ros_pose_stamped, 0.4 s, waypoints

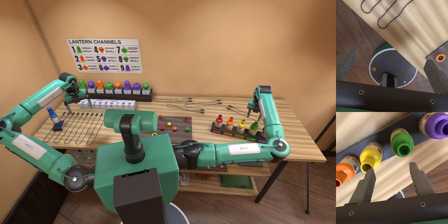R 320 -780 191, -1 0 -100, -75 -66 1, 56. L 558 308 303, 0 0 -100, 29 -96 0, 110. Base. Camera -415 -48 1010, 74 -15 -65, -22 -97 -2
right_pose: {position: {x: 0.3204, y: -0.7797, z: 0.1914}, orientation: {x: 0.911, y: -0.411, z: -0.002, w: 0.002}}
right_gripper: {position: 0.0557}
left_pose: {position: {x: 0.5576, y: 0.3077, z: 0.3030}, orientation: {x: 0.989, y: 0.149, z: -0.001, w: 0.001}}
left_gripper: {position: 0.1100}
base: {forward: 0.0000, left: 0.0000, turn_left: 0.000}

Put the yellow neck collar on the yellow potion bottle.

right_pose: {position: {x: 0.3538, y: -0.6436, z: 0.1858}, orientation: {x: 0.933, y: -0.361, z: -0.003, w: 0.000}}
left_pose: {position: {x: 0.5577, y: 0.3077, z: 0.3030}, orientation: {x: 0.989, y: 0.149, z: -0.001, w: 0.002}}
base: {forward: -0.0001, left: 0.0000, turn_left: 0.000}
